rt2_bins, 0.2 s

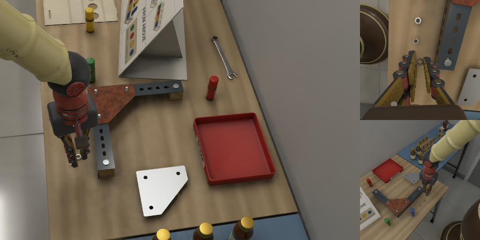R 384 302 87, 0 2 -100, 83 55 2, 12. Camera 634 -288 1079, -4 60 -80, 97 20 11

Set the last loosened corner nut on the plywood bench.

0 126 115 101 128 128 93 255
